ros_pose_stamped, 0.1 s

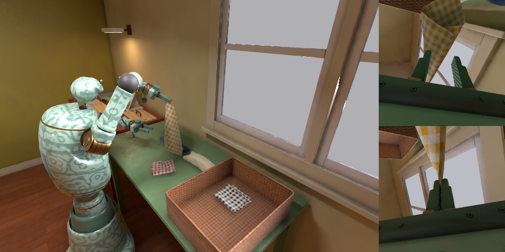R 531 -146 439, 66 -60 -46, 67 75 -1, 2. L 462 14 197, 48 -87 -8, 88 48 0, 39. Base. Camera -72 -1158 819, 54 72 -43, 80 -60 0
right_pose: {position: {x: 0.5312, y: -0.1465, z: 0.4386}, orientation: {x: 0.302, y: 0.799, z: -0.190, w: 0.484}}
right_gripper: {position: 0.0017}
left_pose: {position: {x: 0.4622, y: 0.0139, z: 0.1966}, orientation: {x: 0.375, y: 0.631, z: -0.346, w: 0.584}}
left_gripper: {position: 0.0388}
base: {forward: 0.0000, left: 0.0000, turn_left: 0.000}

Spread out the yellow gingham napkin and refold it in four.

right_pose: {position: {x: 0.5308, y: -0.1444, z: 0.4381}, orientation: {x: 0.258, y: 0.816, z: -0.159, w: 0.492}}
right_gripper: {position: 0.0000}
left_pose: {position: {x: 0.4599, y: 0.0238, z: 0.1985}, orientation: {x: 0.386, y: 0.636, z: -0.345, w: 0.573}}
base: {forward: 0.0000, left: 0.0001, turn_left: 0.000}
